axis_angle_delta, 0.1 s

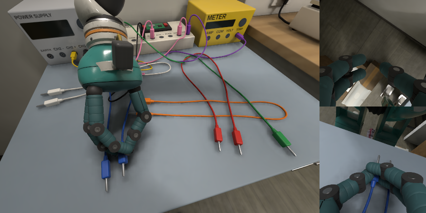R 267 17 37, -74 6 -67, -21 93 31, 0, tips 0 -6 144, 12 -1 143, -12 14 147. L 449 424 240, 14 31 -94, 53 -82 -20, 18, tips 0 18 146, 12 -18 147, -12 -17 147. Base. Head -15 52. Camera 181 -19 234, 59 -15 -79, -25 -97 0

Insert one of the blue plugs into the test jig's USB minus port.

right position: 0.0 0.0 1.4; rotation: -0.18 0.95 -0.27 0.1; thumb: 0.0 1.0 -0.5; index: 0.0 -0.2 -0.2; middle: 0.0 -1.6 -0.7
left position: 0.0 0.0 0.0; gripper: 1.8; thumb: 0.0 0.0 0.0; index: 0.0 -0.1 0.0; middle: 0.0 0.0 0.0
head: 0.2 0.0
